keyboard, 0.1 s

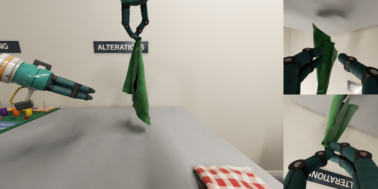R -23 -156 408, -1 73 68, -91 28 -31, 0, tips 0 -2 141, 12 6 146, -12 4 145. L -184 57 311, 65 43 62, -68 -1 73, 26, tips 0 22 145, 12 -21 146, -12 -21 146. Base. Head 0 12. Camera 1018, 0 20 98, 100 0 0

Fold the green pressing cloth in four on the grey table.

R> a1 w3 e2 j1 L> d2 r2 w1 q1 x1
